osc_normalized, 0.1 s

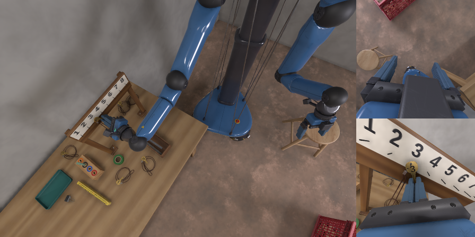R 614 -569 355, -31 -94 -17, -76 14 63, 7. L 394 362 256, 35 16 -92, 42 -91 0, 94. Base. Camera 788 -95 1102, -33 -18 -93, -30 95 -8

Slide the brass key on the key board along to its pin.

[-0.004, -0.001, -0.003, 0.000, 0.000, 0.000, 0.65, 0.000, 0.000, 0.000, 0.000, 0.000, 0.000, -1.00, 0.000, 0.000, 0.000]
